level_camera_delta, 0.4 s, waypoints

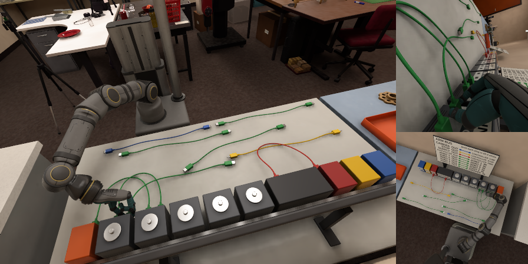R -262 557 199, 18 87 -46, 94 -2 33, 2, tips 16 29 103, 14 52 106, 6 37 53. Base. Camera 611, -7 72 69, 100 9 0

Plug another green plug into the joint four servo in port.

R502500492499506500498t501531483i507464478m500500500 B500500500
